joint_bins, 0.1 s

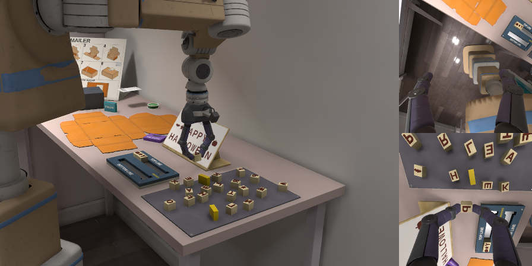R joints 88 40 -112 93 -67 -3 -8, 392 -318 68, 0 0 -100, -87 50 0, 16, tips 0 -15 145, 0 18 146. L joints 134 31 -93 126 -83 41 -84, 282 202 368, 0 0 -100, 0 -100 0, 126, tips 0 75 146, 0 -74 147. Torso joints 568. Base. Camera -636 -821 515, 85 41 -32, 44 -90 1

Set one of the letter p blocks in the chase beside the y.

125 114 131 126 125 126 140 2 128 128 128 128 128 128 128 128 128 128 128 128 128 255 128 128 128 128 128 128 128 128 128 128
